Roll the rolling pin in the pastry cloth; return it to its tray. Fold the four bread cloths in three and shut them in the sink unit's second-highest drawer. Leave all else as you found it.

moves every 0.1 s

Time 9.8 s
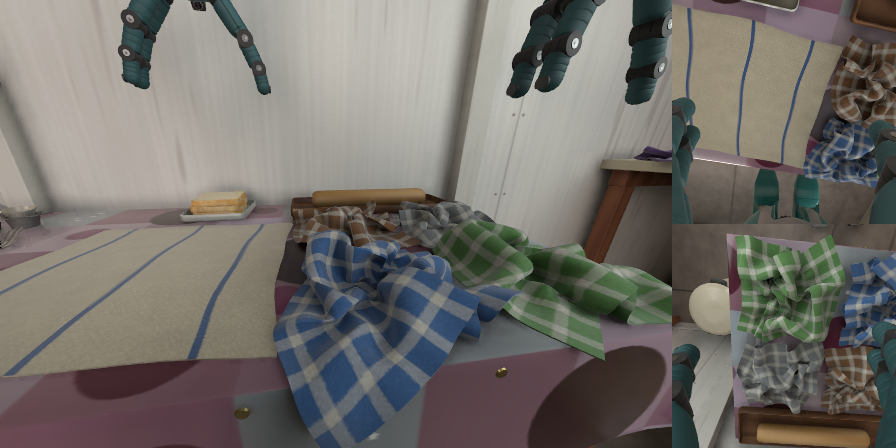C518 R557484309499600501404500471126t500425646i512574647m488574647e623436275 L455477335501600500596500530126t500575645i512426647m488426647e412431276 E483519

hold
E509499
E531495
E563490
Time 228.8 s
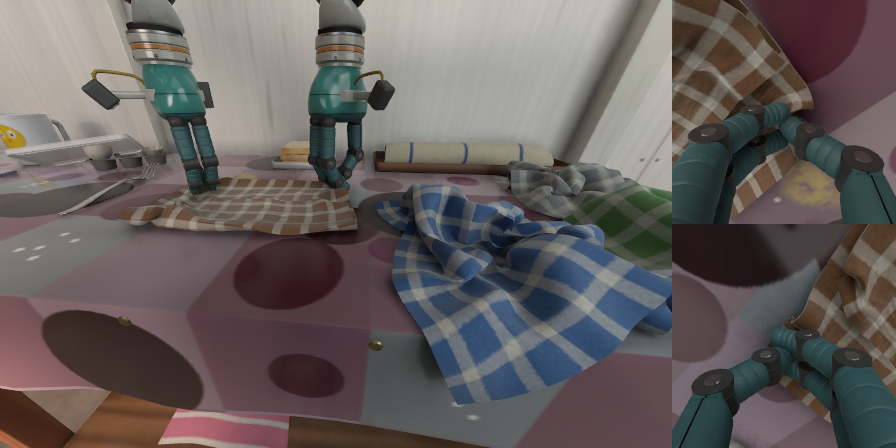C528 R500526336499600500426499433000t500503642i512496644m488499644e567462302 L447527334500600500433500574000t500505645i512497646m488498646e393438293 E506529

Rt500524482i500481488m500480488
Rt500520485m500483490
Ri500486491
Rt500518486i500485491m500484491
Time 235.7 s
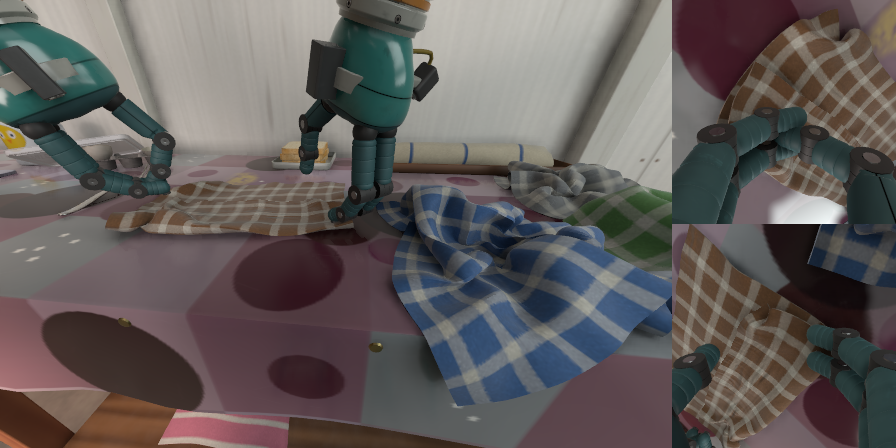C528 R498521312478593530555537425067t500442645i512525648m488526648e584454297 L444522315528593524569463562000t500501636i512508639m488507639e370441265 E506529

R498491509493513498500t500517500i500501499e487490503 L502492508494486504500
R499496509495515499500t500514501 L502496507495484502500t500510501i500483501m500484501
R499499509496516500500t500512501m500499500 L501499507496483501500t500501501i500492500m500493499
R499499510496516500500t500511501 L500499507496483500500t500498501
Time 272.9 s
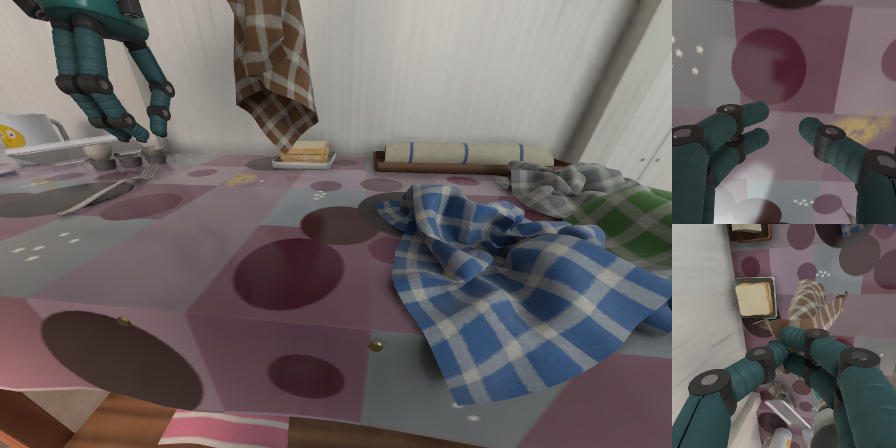C528 R485433334503597525490525404000t500495646i512505647m488506648e539412284 L439506326500600500510500599022t500520645i512481647m488481647e380469286 E506529

hold
hold
hold
hold
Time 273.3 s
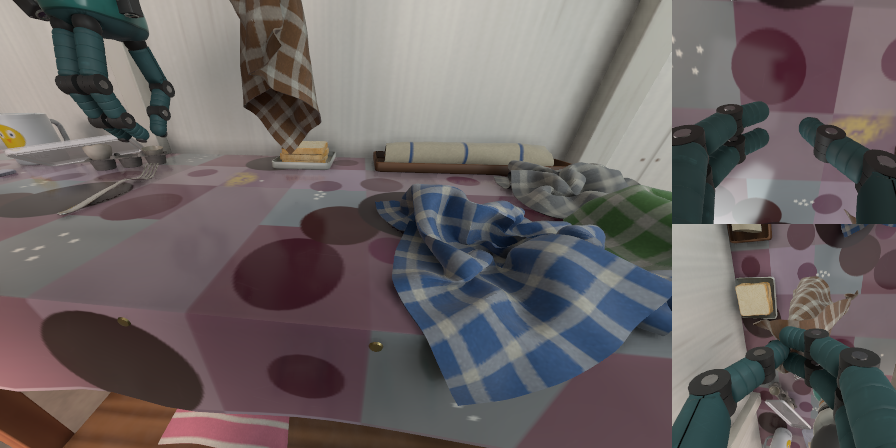C528 R485434334503597525490525404000t500495646i512505647m488506648e539412284 L439506326500600500510500599022t500520645i512481647m488481647e380469286 E506529

hold
hold
hold
hold
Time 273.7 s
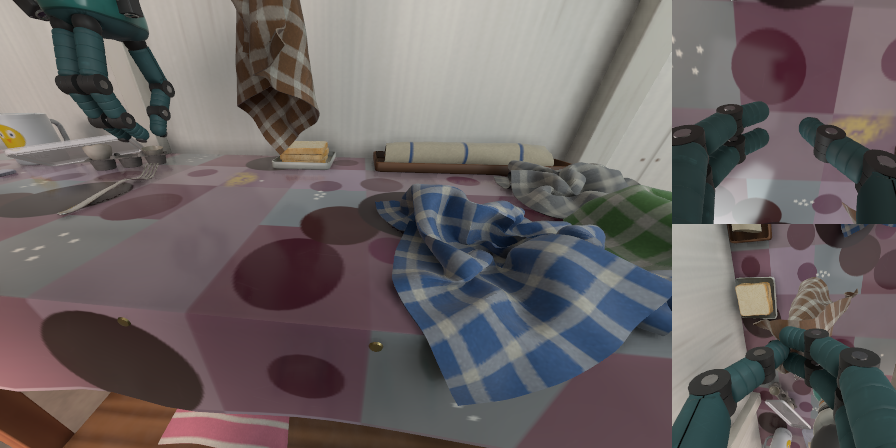C528 R485434334503597525490525404000t500495646i512505647m488506648e539412284 L439506326500600500510500599022t500520645i512481647m488481647e380469286 E506529

hold
hold
hold
hold
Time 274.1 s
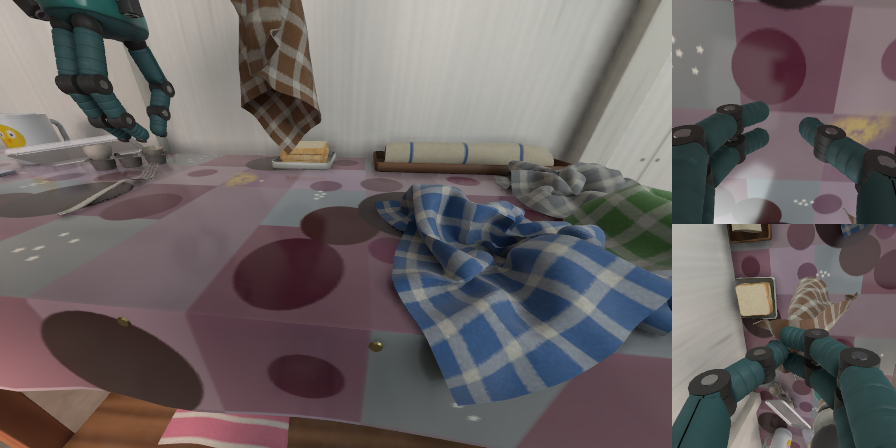C528 R485434334503597525490525404000t500495646i512505647m488506648e539412284 L439506326500600500510500599022t500520645i512481647m488481647e380469286 E506529

hold
hold
hold
hold
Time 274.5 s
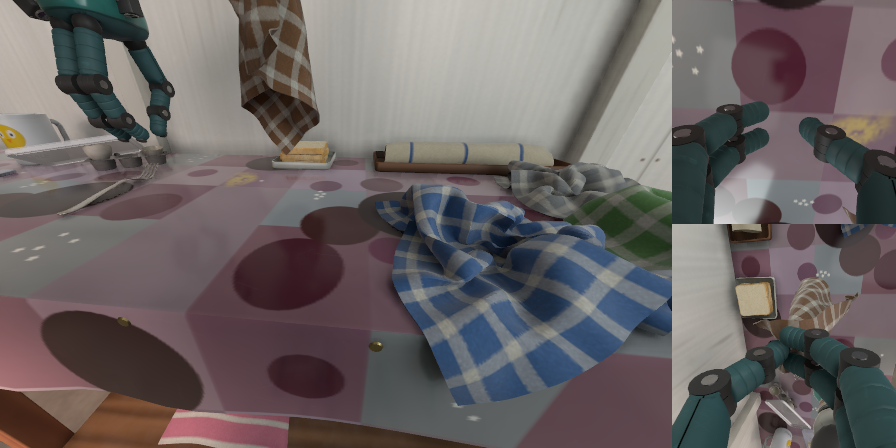C528 R485434334503597525490525404000t500495646i512505647m488506648e539412284 L439506326500600500510500599022t500520645i512481647m488481647e380469286 E506529

hold
hold
hold
hold
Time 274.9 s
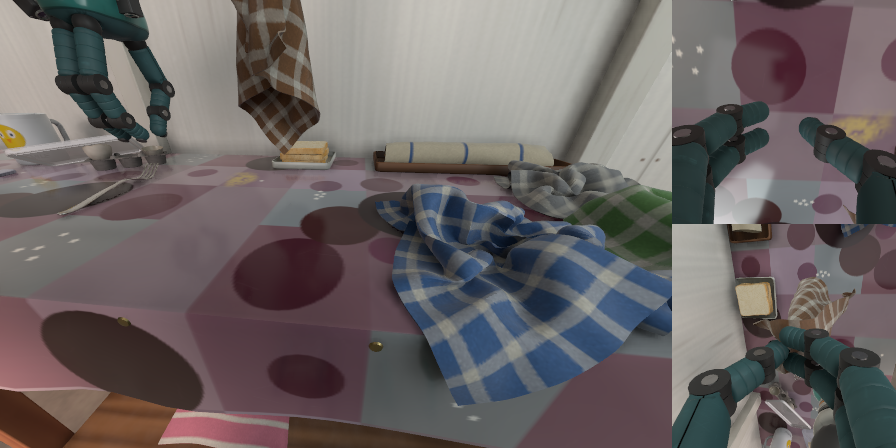C528 R485434334503597525490525404000t500495646i512505647m488506648e539412284 L439506326500600500510500599022t500520645i512481647m488481647e380469286 E506529

hold
hold
hold
hold
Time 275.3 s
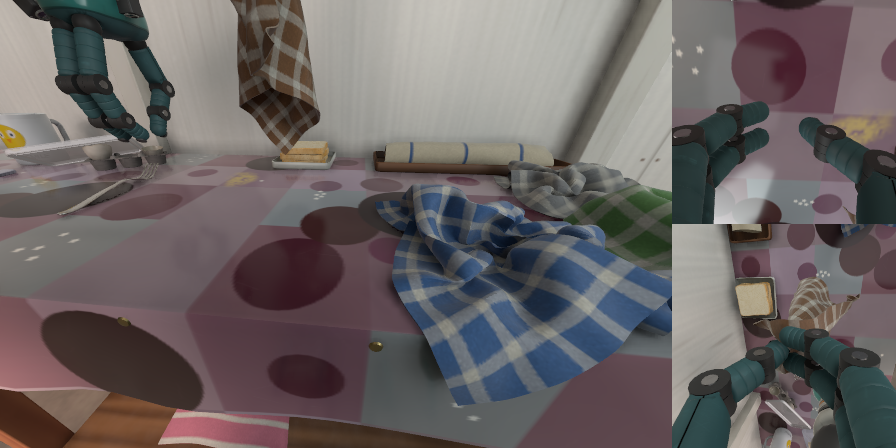C528 R485434334503597525490525404000t500495646i512505647m488506648e539412284 L439506326500600500510500599022t500520645i512481647m488481647e380469286 E506529

hold
hold
hold
hold
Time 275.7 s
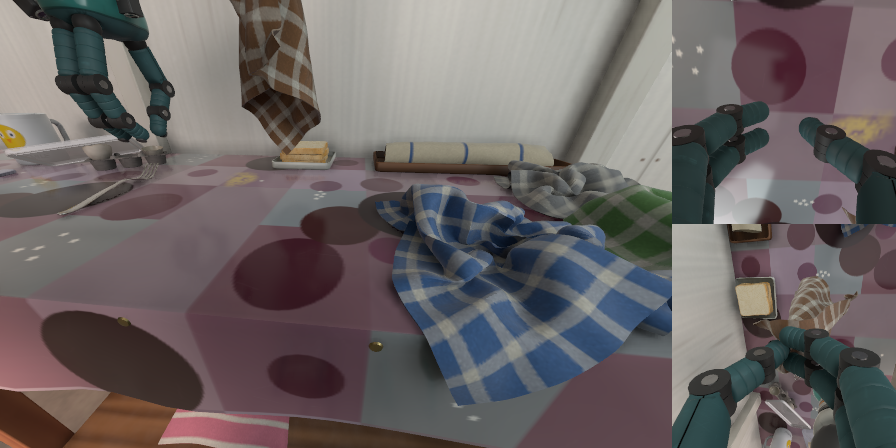C528 R485434334503597525490525404000t500495646i512505647m488506648e539412284 L439506326500600500510500599022t500520645i512481647m488481647e380469286 E506529

hold
hold
hold
hold
hold
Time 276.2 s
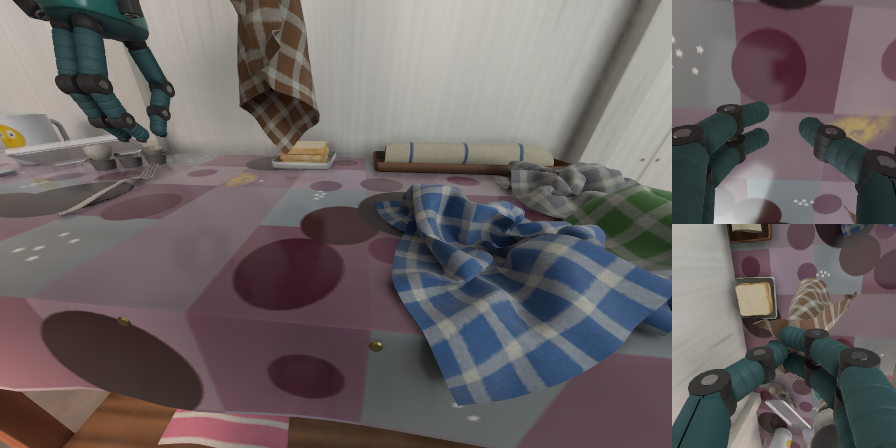C528 R485434334503597525490525404000t500495646i512505647m488506648e539412284 L439506326500600500510500599022t500520645i512481647m488481647e380469286 E506529

hold
hold
hold
L500499500500499497500t500507500i500493500m500493500e495495495
L501498500501497493500t500511500i500489500m500488500e491491490
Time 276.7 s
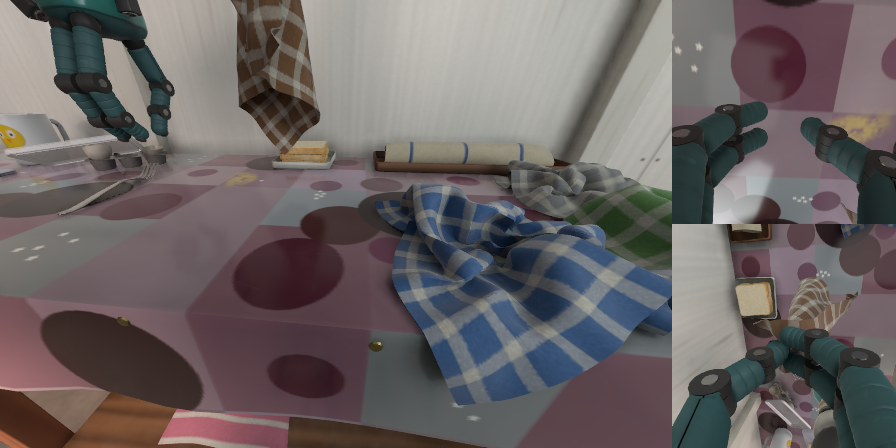C529 R485434334503597525490525404000t500495646i512505647m488506648e539412284 L439506326504600500509500600029t500524645i512478647m488478647e379468285 E506529

L501496499502496489500e486488483
L502494499502495486500t500506500m500494500e483487478
L502494499502494484500e483491476
L503494499502493483500e483493474
